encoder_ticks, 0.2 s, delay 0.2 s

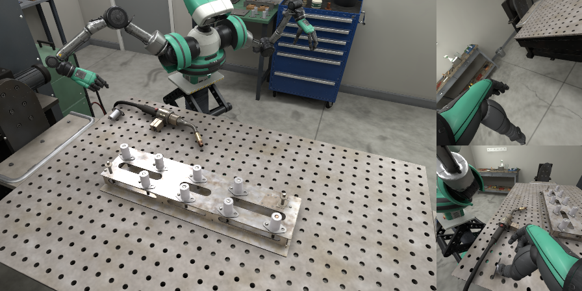R joints 38 145 -105 77 0 110 77, -37 -561 207, -23 55 -80, 93 37 -1, 32, tips 15 15 125, 15 80 126, 6 43 74, -10 41 66, -22 39 60. L joints 19 56 46 120 69 -115 4, 368 468 230, 0 0 -100, -100 0 0, 96, tips 15 12 123, 21 -106 124, 4 -106 125, -13 -107 122, -28 -104 102. Torso joints 214. Base. Camera 1272 -1040 916, -56 52 -64, 68 73 0
2479,3699,855,2924,2042,3297,2920,32,15,15,125,15,80,126,6,43,74,-10,41,66,-22,39,60,2262,2682,2574,3409,2829,736,2089,96,15,12,123,21,-106,124,4,-106,125,-13,-107,122,-28,-104,102,214,0,0,2048

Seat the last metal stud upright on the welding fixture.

2487,3681,843,2931,2037,3274,2914,32,15,15,125,15,80,126,6,44,73,-10,41,66,-21,39,59,2263,2682,2573,3410,2829,736,2090,96,15,12,123,21,-106,124,4,-106,125,-13,-107,122,-28,-104,102,214,0,0,2048
